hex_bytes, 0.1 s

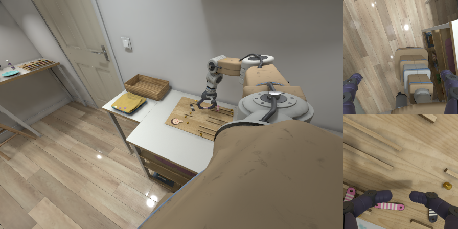R 232 535 583, 0 100 -1, -100 0 0, 25, tips 0 -21 130, 0 21 131. L -374 174 41, 0 100 0, 64 0 77, 126, tips 0 75 146, 0 -74 147. Base. Head -50 45. Camera 583, 0 71 70, 100 0 0

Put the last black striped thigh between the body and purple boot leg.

76A8D080F8007FA7AFCE1800800800800800800800800800800800800000800800800800800800800800800800800
